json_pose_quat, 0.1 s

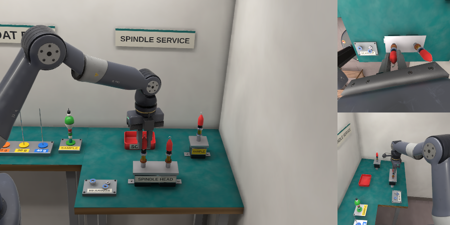R 583 80 156, -1 0 -100, 100 -3 -1, 19. Base. Camera 186 -1042 921, 34 81 -48, 93 -36 6
{"arm": {"position": [0.583, 0.080, 0.156], "rotation": [0.004, -0.717, -0.697, 0.004], "gripper": 0.019}, "base": [0.000, 0.000, 0.000]}

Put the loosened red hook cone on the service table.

{"arm": {"position": [0.583, 0.080, 0.164], "rotation": [0.004, -0.719, -0.695, 0.004], "gripper": 0.000}}
